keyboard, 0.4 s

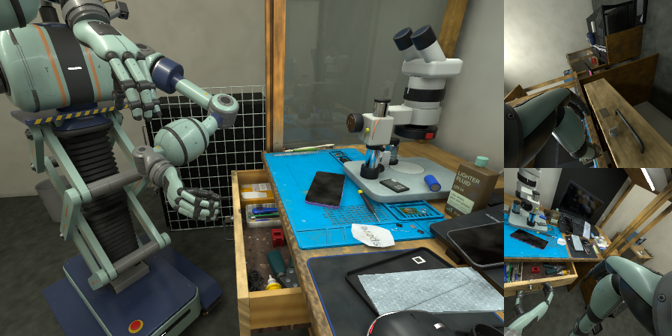R -205 82 446, 0 100 0, 77 0 -64, 96, tips 15 -12 123, 21 106 124, 4 106 125, -13 107 122. L -97 324 507, 94 33 3, -4 3 100, 58, tips 15 -10 124, 21 -83 126, 4 -84 125, -12 -83 122. Camera 428, -1 41 91, 100 3 0

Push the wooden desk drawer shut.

L> a7 f34 w4 i2 q2 l15
